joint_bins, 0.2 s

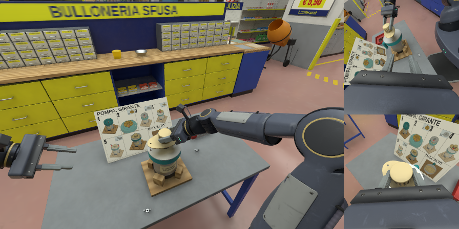R joints 8 16 9 107 41 33 92, 520 -112 275, 47 64 -60, 80 -60 -1, 55. L joints 32 10 16 94 36 85 44, 423 210 348, 9 -86 -51, -91 15 -40, 40. Torso joints 461. Camera 57 -22 739, 78 -21 -60, -25 -97 0

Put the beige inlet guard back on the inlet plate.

130 132 130 131 134 122 119 104 128 128 128 128 128 128 128 93 128
